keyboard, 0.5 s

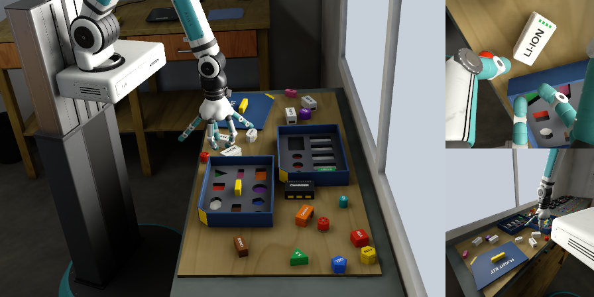R -74 815 1401, 1 100 -3, 24 -3 -97, 46, tips 0 -31 146, 111 -36 131, 18 25 146, -18 26 146, -112 -37 130. Base. Camera 1708, -4 52 86, 100 8 0

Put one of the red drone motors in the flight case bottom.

> a45 f31 w17 i1 q3
